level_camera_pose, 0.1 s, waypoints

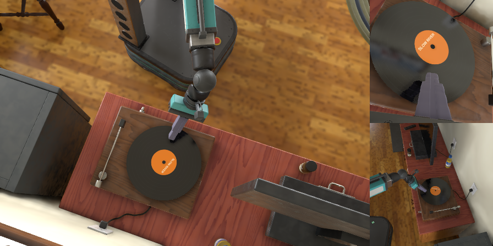R -37 1292 257, -40 77 -50, -92 -34 21, 0. Camera 1410, 1 97 23, 100 -1 0
R491823314460577450408466521000

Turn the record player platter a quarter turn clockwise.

R488823313470582451405481526000
